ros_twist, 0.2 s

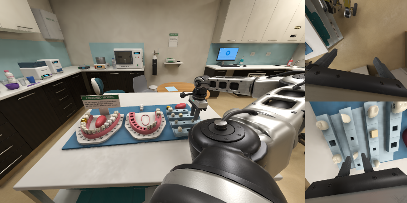R 140 -622 929, 1 -2 -100, 62 -79 2, 32. L 377 298 1240, 0 0 -100, 0 100 0, 110. Base. Head -58 28. Camera 88 -77 1287, 47 -75 -47, -85 -53 0

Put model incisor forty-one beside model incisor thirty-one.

right_twist: {linear: {x: -0.001, y: 0.001, z: -0.097}, angular: {x: 0.00, y: 0.00, z: 0.00}}
right_gripper: {position: 0.032}
left_twist: {linear: {x: 0.000, y: 0.000, z: 0.000}, angular: {x: 0.00, y: 0.00, z: 0.00}}
left_gripper: {position: 0.110}
cmd_vel: {linear: {x: 0.000, y: 0.000}, angular: {z: 0.00}}
head: {pan: 0.00, tilt: 0.00}
